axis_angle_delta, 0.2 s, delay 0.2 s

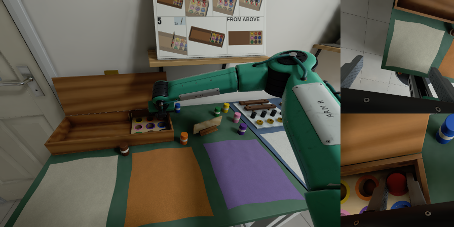R 695 -86 48, 52 -3 -86, -5 -100 0, 30. L 479 345 358, 0 0 -100, 0 -100 0, 110. Base. Head -12 36. Camera 138 -17 463, 79 -17 -59, -21 -98 0

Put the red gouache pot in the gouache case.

right position: 0.1 0.0 -1.6; rotation: 0.08 1.00 0.00 0.9; gripper: 2.0
left position: 0.1 0.0 0.0; rotation: 0.66 0.75 0.01 0.1
base: 0.0 0.0 0.0
head: 0.1 0.0
